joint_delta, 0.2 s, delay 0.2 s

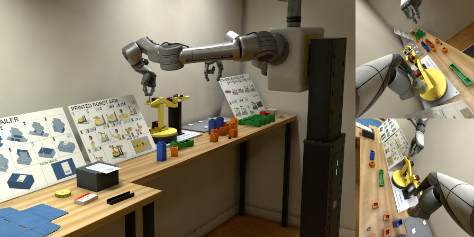R joints 50 47 -40 138 57 -88 41, 528 -87 322, -1 0 -100, 73 68 0, 22, tips 14 24 134, 16 78 135, 7 46 80, -11 43 71. L joints 67 55 -53 79 112 -76 -57, 701 244 273, 0 0 -100, 1 100 0, 12, tips 15 -30 134, 16 -69 135, 7 -49 68, -11 -47 60. Torso joints 814. Base. Camera -759 2057 604, 57 -80 -20, -82 -58 0

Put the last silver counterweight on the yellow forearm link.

R500500500500500500500501t500500500i500499500m500500500r500500500 L494496499496495504494488t499484495i502516495m500500500r500501500 B500500500
